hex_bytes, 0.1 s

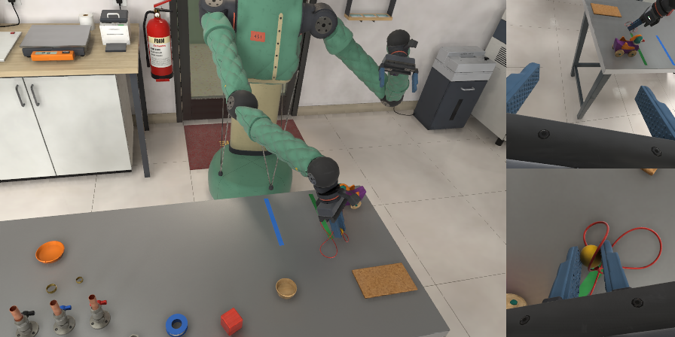R 327 860 753, 38 89 -23, -52 0 -86, 23. L 583 625 1260, -11 47 -88, -99 -5 10, 110. Camera 899, 5 64 76, 100 -7 0

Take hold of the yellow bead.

75E8757457CE7F685CFFF8007FF7FF800800800000
